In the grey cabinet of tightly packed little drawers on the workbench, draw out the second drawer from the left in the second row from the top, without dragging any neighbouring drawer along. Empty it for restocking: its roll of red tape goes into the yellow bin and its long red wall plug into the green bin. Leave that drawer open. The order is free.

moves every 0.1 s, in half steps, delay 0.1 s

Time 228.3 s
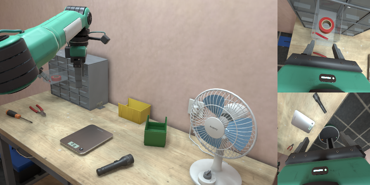C522 R447577465499600499513500401110e431535375 L358629615537579549580500440073e269635549

hold
L500496496
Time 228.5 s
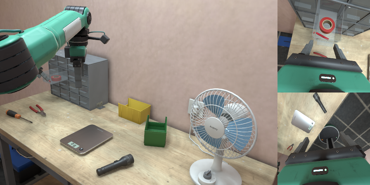C522 R447577465499600499514499401110e431535375 L357629615537579549580499440073e268634549

L498488492499496498500
L492478490494488497500
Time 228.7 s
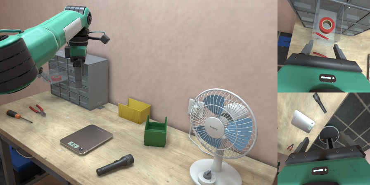C522 R448577465499600499513500401110e431535375 L357628615537579549581499441073e269635549

L489464488487476493497
L486456487482464492500
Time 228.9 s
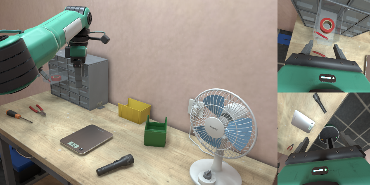C522 R448577465499600499513500401110e431535375 L356624614535580548585494448069e271635551

L490458494478456489495e526478547
L497470504475452488489e500450559
